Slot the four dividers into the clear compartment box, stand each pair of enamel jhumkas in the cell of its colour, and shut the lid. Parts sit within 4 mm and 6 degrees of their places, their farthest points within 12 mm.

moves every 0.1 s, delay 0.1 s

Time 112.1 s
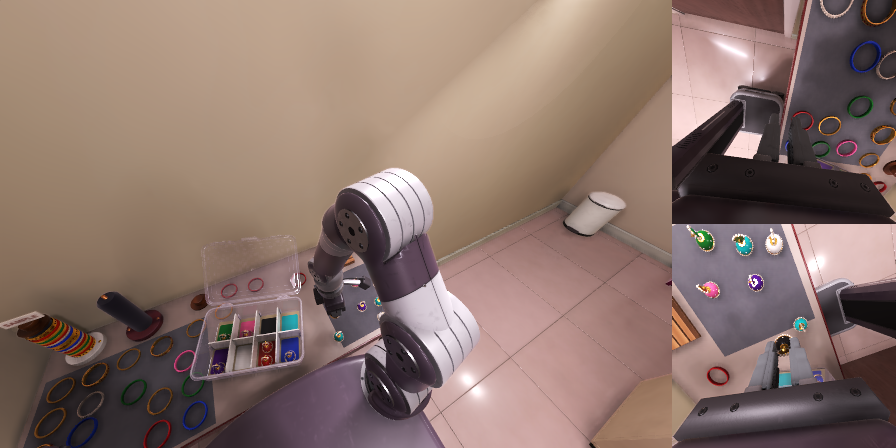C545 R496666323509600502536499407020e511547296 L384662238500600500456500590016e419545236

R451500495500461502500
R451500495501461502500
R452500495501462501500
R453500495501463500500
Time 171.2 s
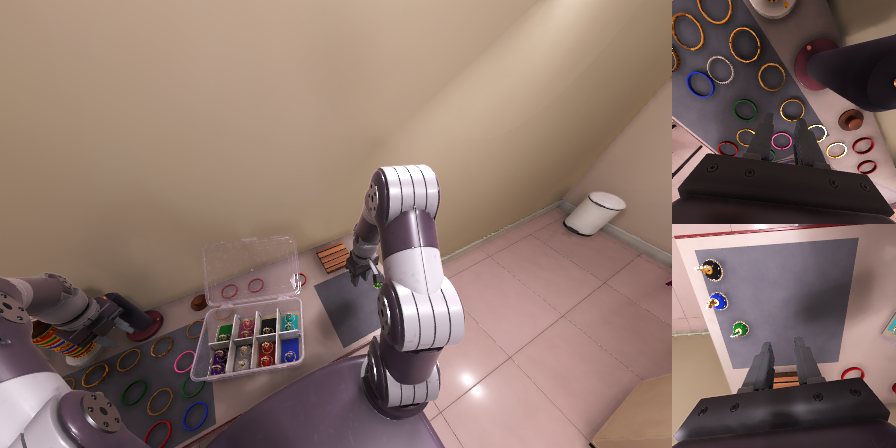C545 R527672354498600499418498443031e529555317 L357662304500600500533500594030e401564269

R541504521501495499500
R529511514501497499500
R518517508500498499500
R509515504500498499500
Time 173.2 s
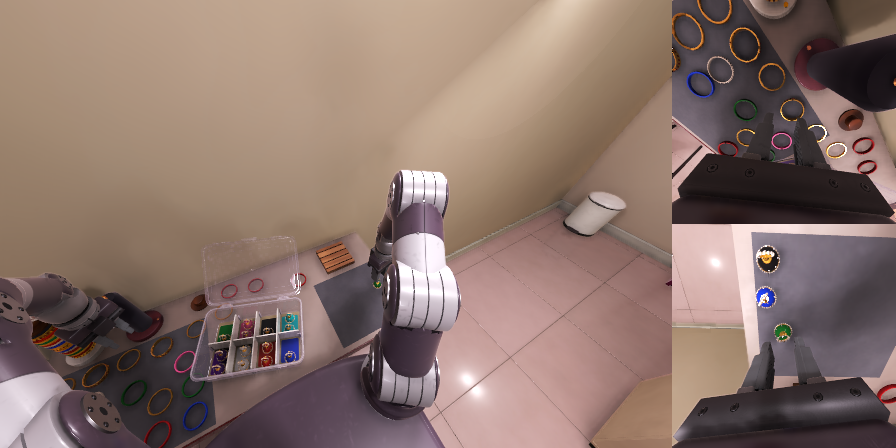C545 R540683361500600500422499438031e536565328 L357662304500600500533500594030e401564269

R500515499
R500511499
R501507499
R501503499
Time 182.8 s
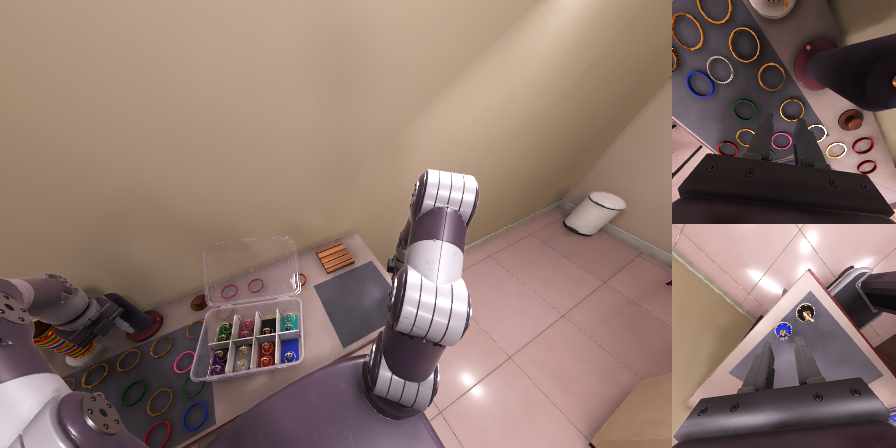C545 R553680351499600499484499401031e544560320 L357663304500600500533500594030e401564269

hold
hold
R501500499
hold
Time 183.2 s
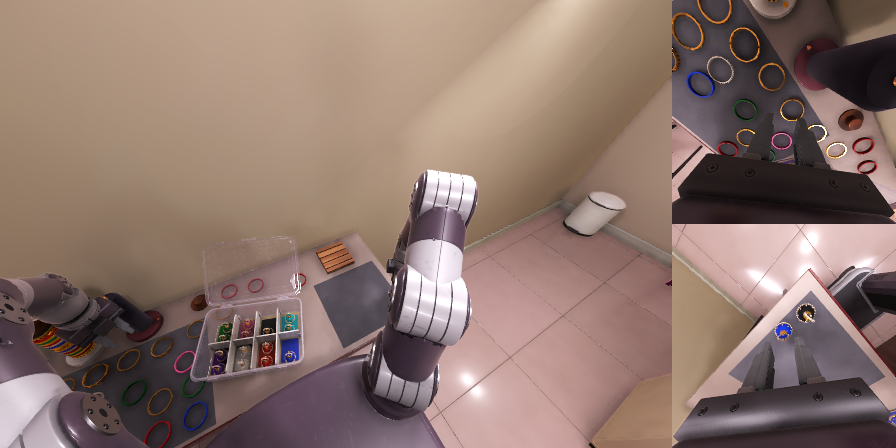C545 R553680351499600500484500401031e544560320 L357663304500600500533500594030e401564269

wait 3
R500499499
R499499499
hold
hold
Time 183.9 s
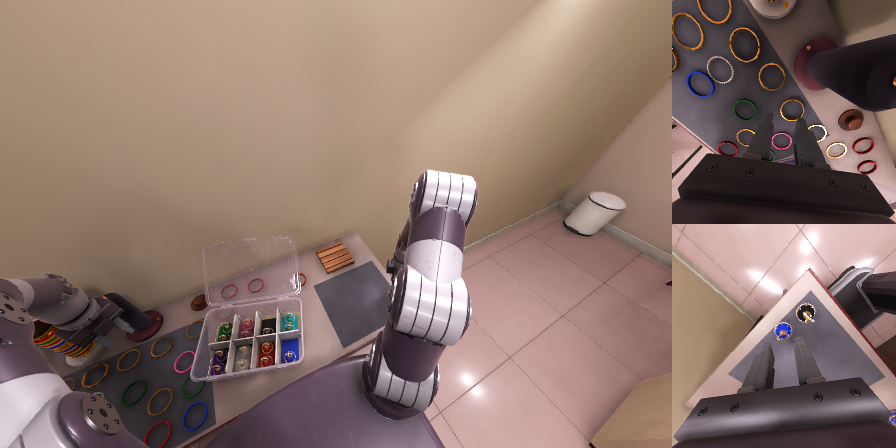C545 R553680351499600500484500401031e544560320 L357663304500600500533500594030e401564269

hold
R500504499
R500510500
R500514500501501499500
R500516499
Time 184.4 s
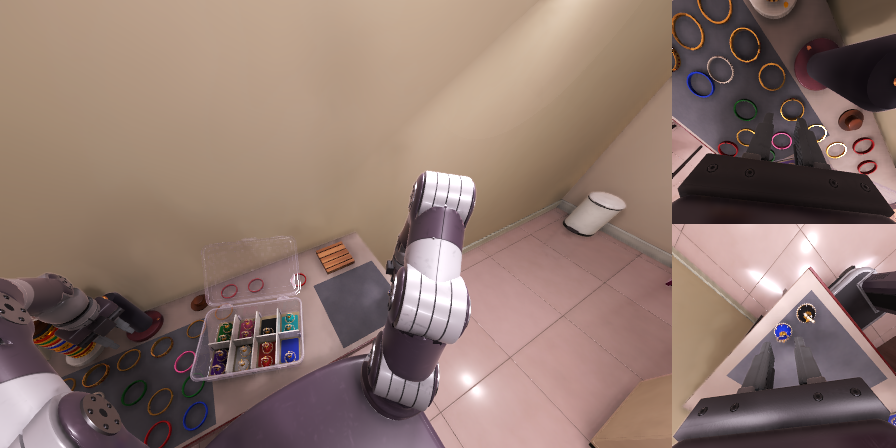C545 R553683351499600500484500401031e544563323 L357663304500600500533500594030e401564269

R500515499
R501511499
R501506499
R500503499
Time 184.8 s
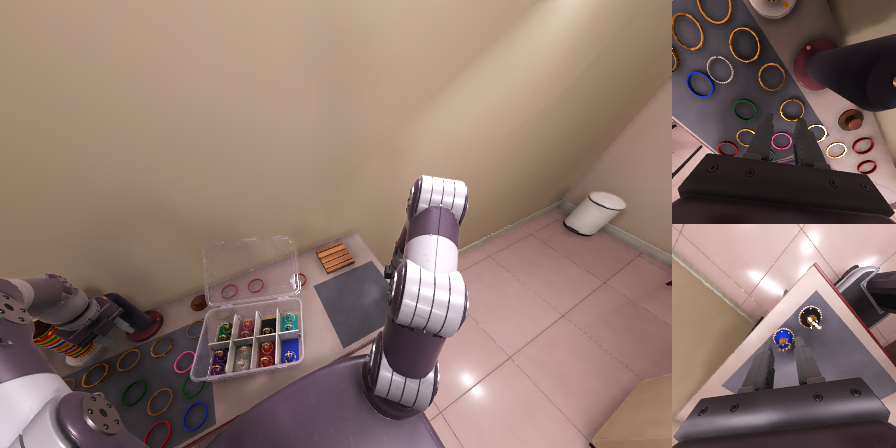C545 R553689351500600500484500401031e545566326 L357663304500600500533500594030e401564269

R500502499
R500501499500500500470
hold
hold
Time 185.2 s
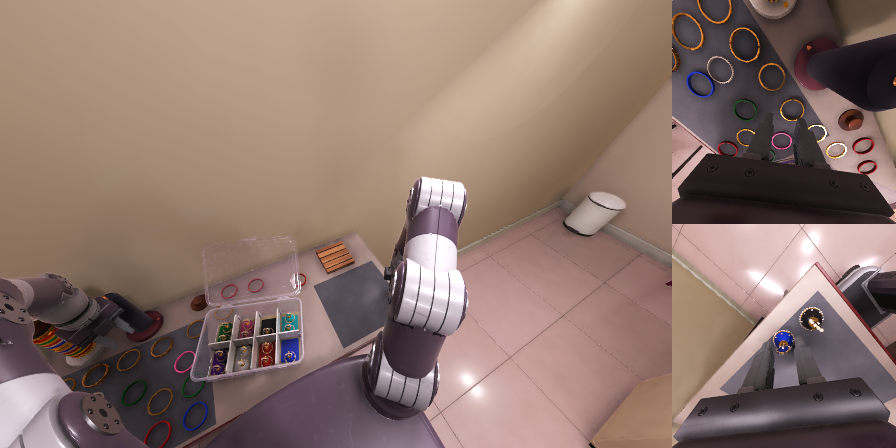C545 R553690351500600500484500401020e545567326 L357663304500600500533500594030e401564269

hold
R501498499
R500492499
R499483499
R495469497500502500500
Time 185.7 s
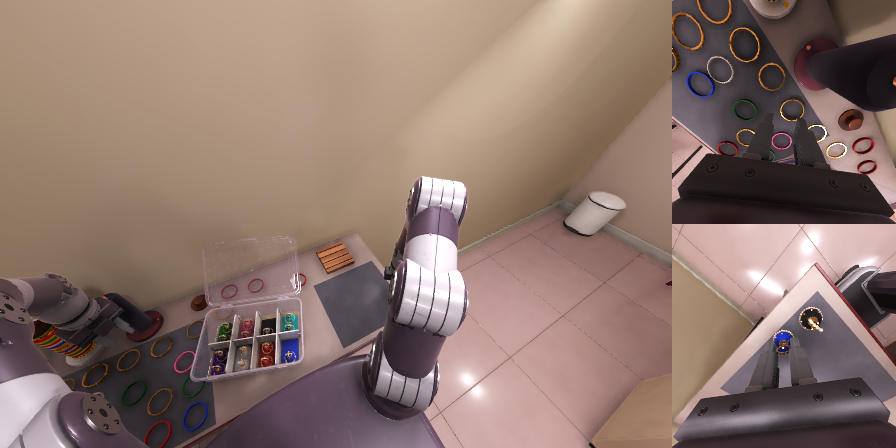C545 R553688351500600500484500401020e544564324 L357663304500600500533500594030e401564268

R489460493500505500500
R474460486499510500500
R460467479499516500500
R450477475500520501500
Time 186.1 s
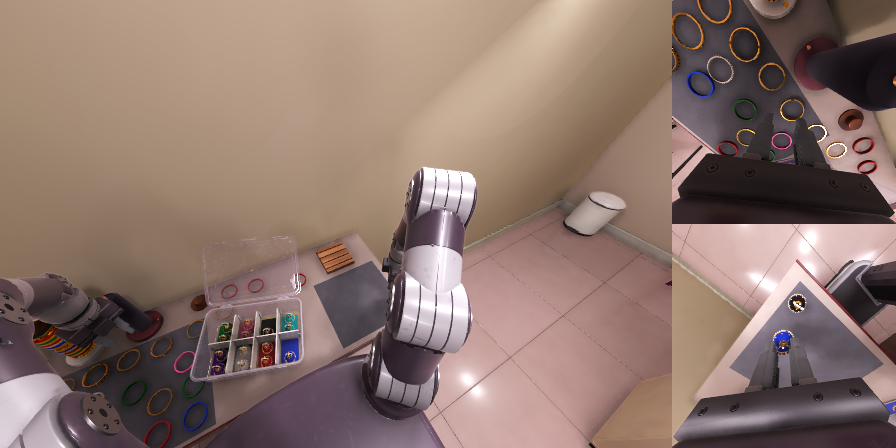C545 R544672347501600501472501404020e535552311 L357663304500600500533500594030e400564269

R446487473500522502500
R446495473499523502500
R445499472499523502500
R443500471499523502500
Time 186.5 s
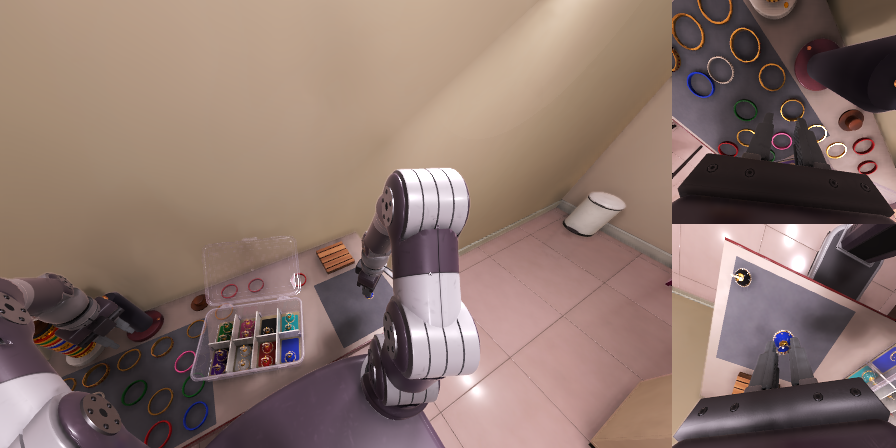C545 R521667336502600501442502419020e524548301 L357663304500600500533500594030e401564269

R444500471500523502500
R444500471500523502500
R444499471499523502500
R445499472499523502500
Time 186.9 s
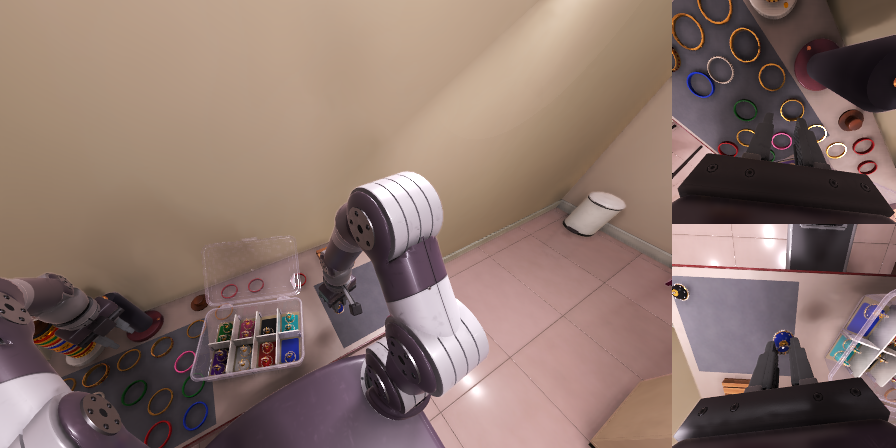C545 R497667324502600501418503444020e513548296 L357663304500600500533500594030e401564269

R448500474499522502500
R455500477499519502500
R461499479499516502500
R469499483499513502500
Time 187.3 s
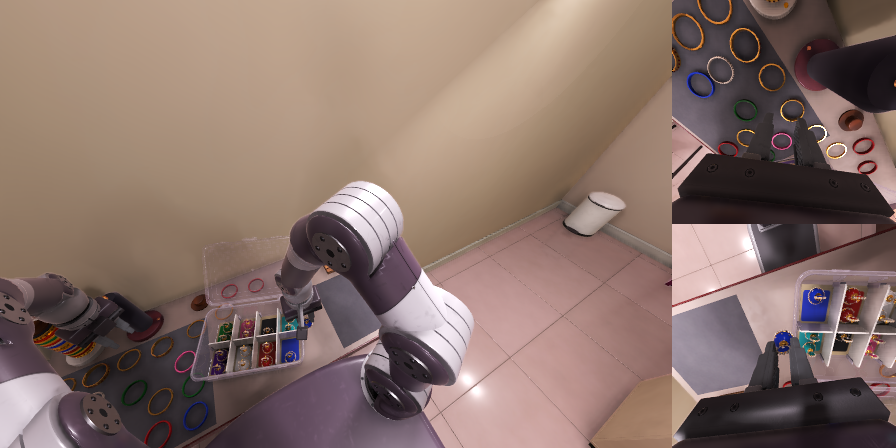C545 R476667314502600501404502471020e504550292 L357663304500600500533500594030e401564269

R476500487499510501500
R484500492499507501500
R491499495500504501500
R496499498
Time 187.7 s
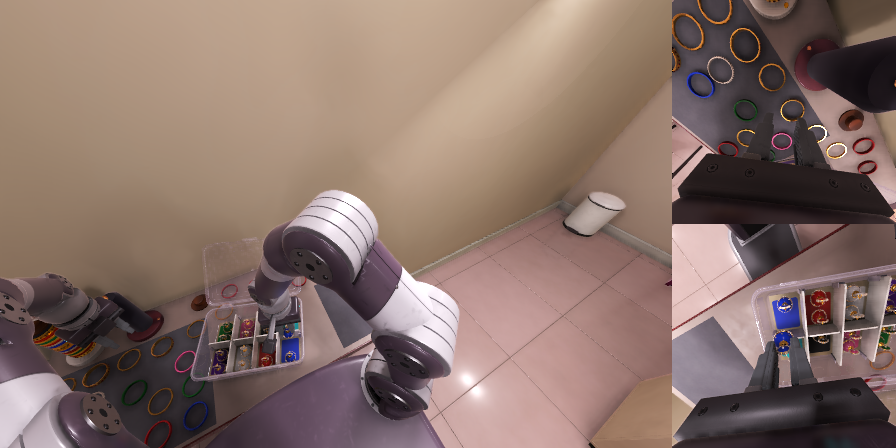C545 R466667310502600500401502484020e499551291 L357663304500600500533500594030e401564269

hold
hold
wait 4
R502499499
hold
